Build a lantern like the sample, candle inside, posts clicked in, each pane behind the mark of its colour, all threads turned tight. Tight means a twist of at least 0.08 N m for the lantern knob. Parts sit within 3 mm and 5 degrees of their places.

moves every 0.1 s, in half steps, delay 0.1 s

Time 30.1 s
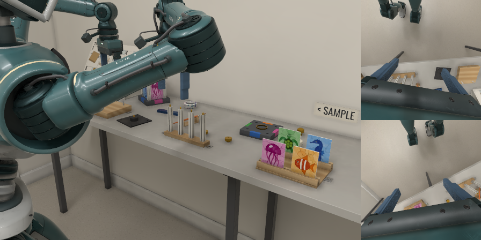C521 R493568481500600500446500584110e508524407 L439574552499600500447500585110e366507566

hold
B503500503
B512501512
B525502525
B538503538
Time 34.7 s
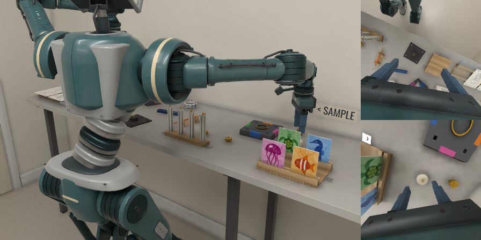C521 R609626550500600500505500600056e575553485 L432574613499600500413500550110e361507591

R498508502
hold
R500502500
hold
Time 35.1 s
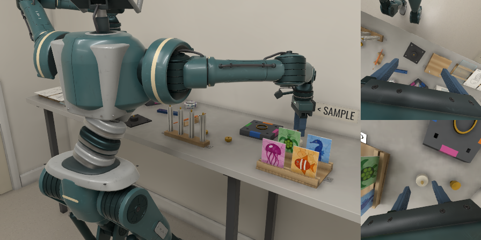C521 R609628550500600500505500600056e575554485 L432574613499600500413500550110e361507591

R500500500
R500504500
R500524504
R499546508
R499554506
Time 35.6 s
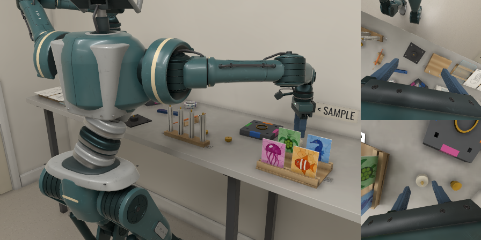C521 R609630550500600501505499600056e575555486 L432574613499600500413500550110e361507591

R500546502
R500526500
hold
hold
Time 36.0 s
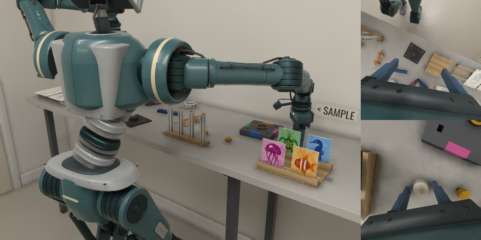C521 R608639551500600500505500600056e574559489 L432574613499600500413500550110e361507591

R500498500500500500475
hold
R500500500
hold
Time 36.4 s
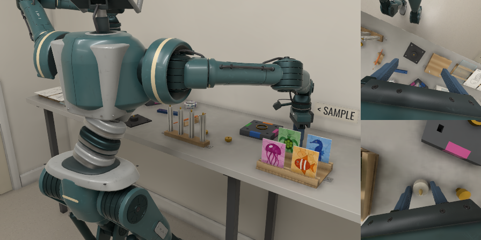C521 R608639551500600500505500600042e574559489 L432574613499600500413500550110e361507591

hold
hold
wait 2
R498476502
R491452509500504500500
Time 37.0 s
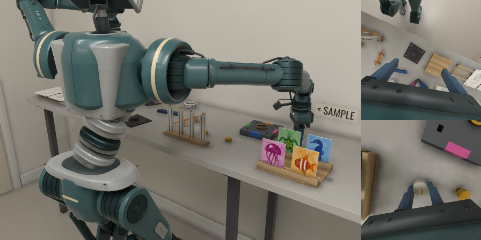C521 R608639551500600500505500600036e574559489 L432574613499600500413500550110e361507591

R473438529500514500500e502470504
R455440549500524500500
R447456561500532500500
R447472561500536500500
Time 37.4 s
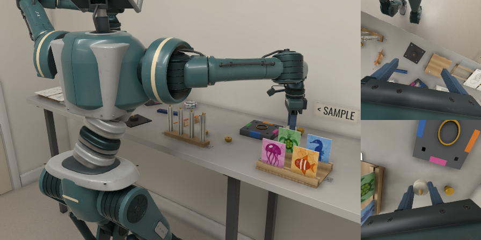C521 R602627558500600501518499598036e574554490 L432574613499600500413500550110e361507591

R450484557500538500500
R450488555500538500500
R446490559500538500500
R445494561502536500500
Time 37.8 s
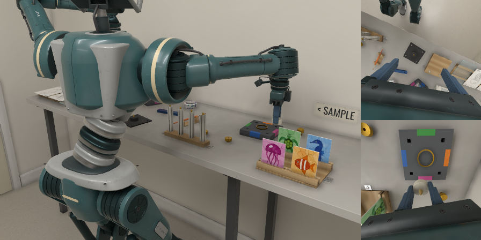C521 R591623570500600500544500590036e573552498 L432574613499600500413500550110e361507591

R452508551502528500500
R464522538500518500500e488500539
R482528522e491504525
R495526510
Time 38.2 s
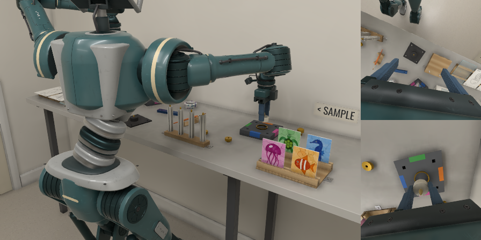C521 R581626580500600500559500581036e571552507 L432574613499600500413500550110e361507591

R500522500
R500512498
R500506498
R500504500500502500500
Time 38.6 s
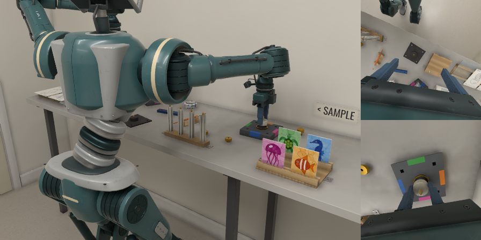C521 R581629580500600500559500581036e570554509 L432574613499600500413500550110e361507591

hold
R500502500
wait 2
R500500502
R499502506
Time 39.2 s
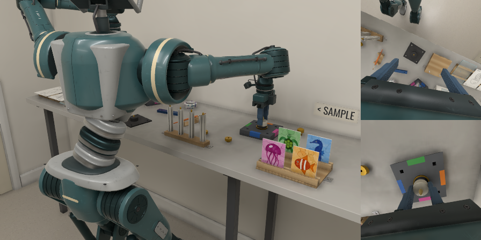C521 R581630580500600500560500580036e570554509 L432574613499600500413500550110e361507591

R499508506
R500512502
R500512500
R500510500
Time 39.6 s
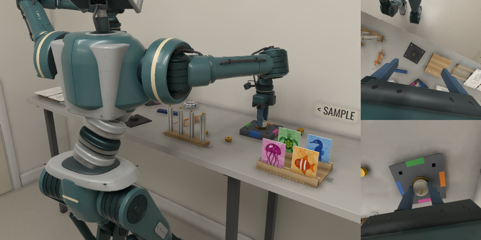C521 R581631581500600500560500580036e570555510 L432574613499600500413500550110e361507591

R500508500
R500508500
hold
hold
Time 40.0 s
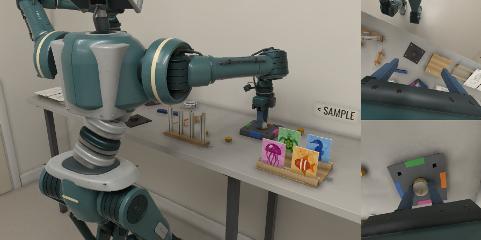C521 R581633581500600500560500580036e570556510 L432574613499600500413500550110e361507591

hold
R500502500500500500512
hold
hold
R500498500
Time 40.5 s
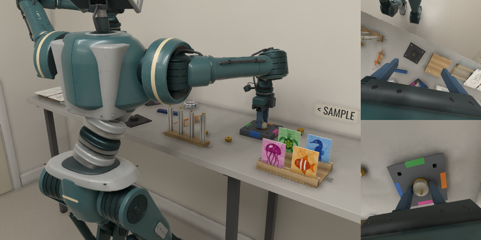C521 R581633581500600500560500580046e570556510 L432574613499600500413500550110e361507591

R500482500
R500456500
R492432499
R483416494
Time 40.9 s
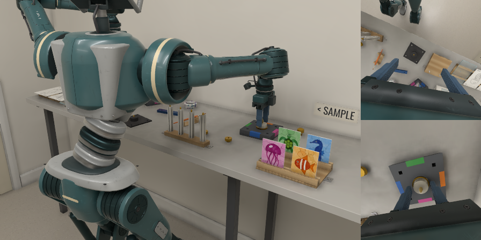C521 R581630581500600500560500580048e570554509 L432574613499600500413500550110e361507591

R459418484500500500496
R431434471500502500500
R412454460500502500490
R402466455500502500500e506476462
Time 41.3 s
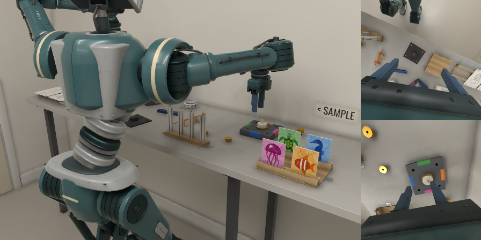C521 R573613578501600501560499580048e572547503 L432574613499600500413500550110e361507591

R398472455498504502485e503478470
R396474457e502482478
R396476457500504502487e499484486
R396476455
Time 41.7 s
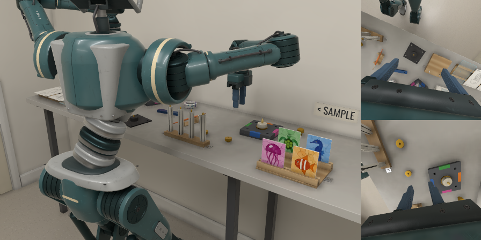C521 R552606568501600500561499579034e573542496 L432574613499600500413500550110e361507591

R396476455
R396474457498502502500
R406484460
R423502468500502500500
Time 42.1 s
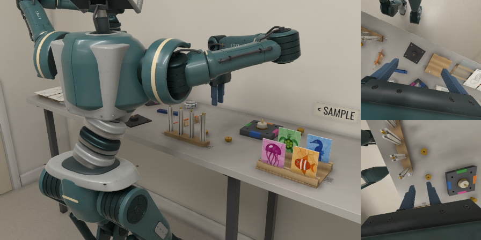C521 R531601558501600501563499578030e572539496 L432574613499600500413500550110e361508591

R450516479500502500500
R477522490
R494520497
R500512500
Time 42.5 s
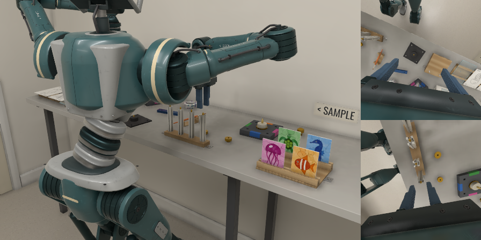C521 R519603553501600500564499577030e571538500 L432574613499600500413500550110e361508591

R500506500
hold
hold
hold
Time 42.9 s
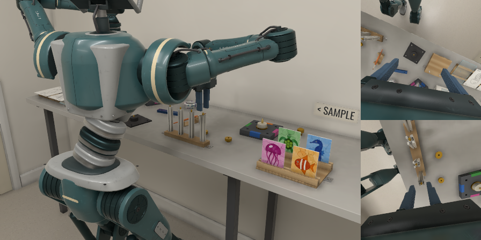C521 R519605553501600500564499577030e571539500 L432574613499600500413500550110e361508591

R500518502e502502502
R500540504500498500500e499508512
R502558504
R502564502
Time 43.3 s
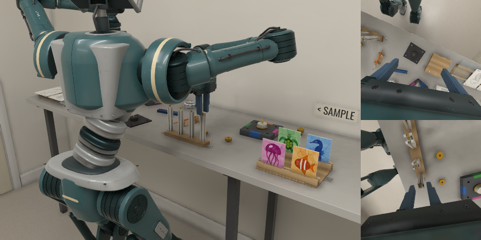C521 R519612554500600500563500578030e571541502 L432574613499600500413500550110e361507591

R500554500
R500538498
R500518500
hold
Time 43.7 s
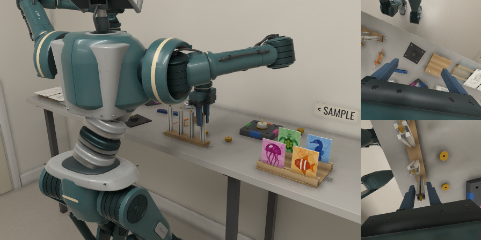C521 R519620554500600500563500578030e571545503 L432574613499600500413500550110e361507591

hold
R500500498500500500477
hold
R500502500
hold
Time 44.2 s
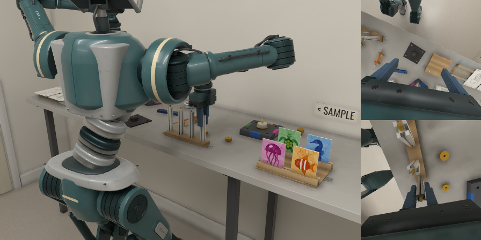C521 R519620554500600500563500578017e571546503 L432574613499600500413500550110e361507591

hold
hold
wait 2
R500486500
R500468500
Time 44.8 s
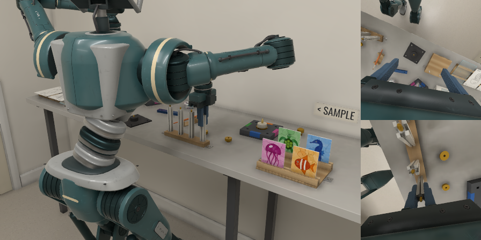C521 R519620554500600500563500578015e571546503 L432574613499600500413500550110e361507591

R502446502
R510432505
R539436514
R570450525
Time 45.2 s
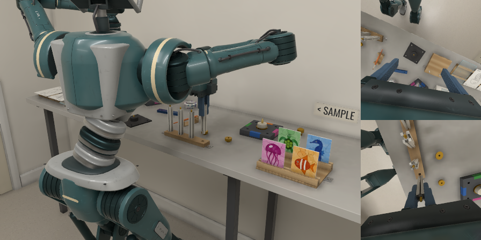C521 R521609554501600500563499578015e572542501 L432574613499600500413500550110e361507591

R591468534e506492466
R599482537500498500500e502496478
R602490539
R601496537500498500500
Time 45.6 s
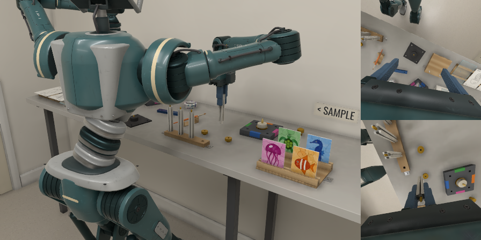C521 R540603562500600500562500578015e572540495 L432574613499600500413500550110e361507591

R601496537
R601496537500498498500
R600496539500496498500
R600496539
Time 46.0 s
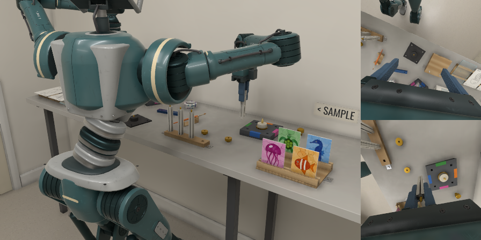C521 R561602570500600500561500579015e573541495 L432574613499600500413500550110e361508591

R601496537
R601498537502498498500e491500545
R600506539
R597516538
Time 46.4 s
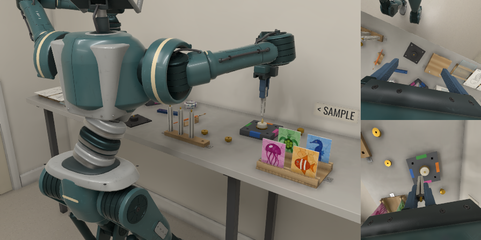C521 R583601578499600500560500580015e571542502 L432574613499600500413500550110e361507591

R571534528500498498500
R544546517
R521544508
R506532505500500498500
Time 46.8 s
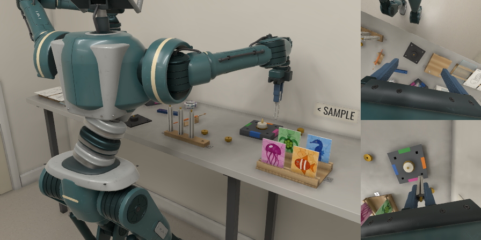C521 R596609583500600500559500580015e568547513 L432574613499600500413500550110e361507591

R500520502
R498512500
R498508500
R500506500
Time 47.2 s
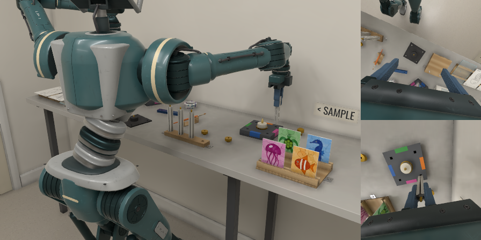C521 R596612583500600500559499580015e568549514 L432574613499600500413500550110e361507591

hold
hold
hold
R498504500
R498510500
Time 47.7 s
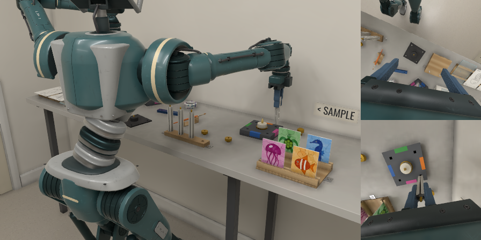C521 R596613584500600500559499580015e568549514 L432574613499600500413500550110e361507591

R500516500
R500516500
R500516500
R500516500
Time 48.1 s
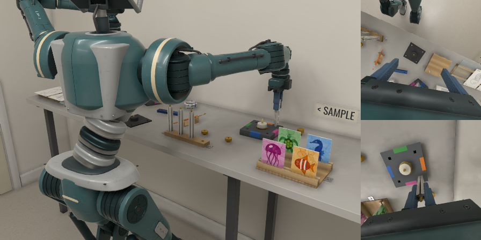C521 R596616584500600500559500580015e568551514 L432574613499600500413500550110e361507591

R500512500
hold
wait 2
R500508500
R500516500
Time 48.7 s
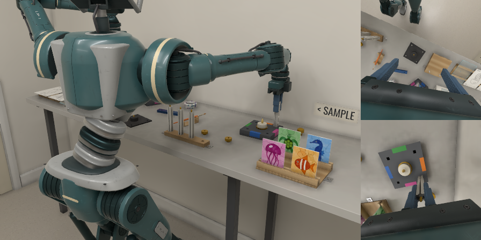C521 R596618584500600500559500580015e568552514 L432574613499600500413500550110e361507591

R500520500
R500528500
R502532500
R502536500
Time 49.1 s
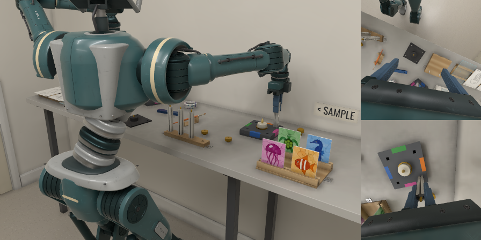C521 R596619584501600501560499580015e568552515 L431574612500600500413500550110e361507591

R500536500
hold
hold
R500520500
R500506500
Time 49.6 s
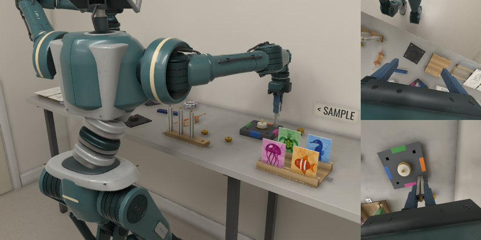C521 R596619584500600501560499580015e568553515 L431574612500600500413500550110e361507591

R500502500
R500500500500500500510
hold
hold
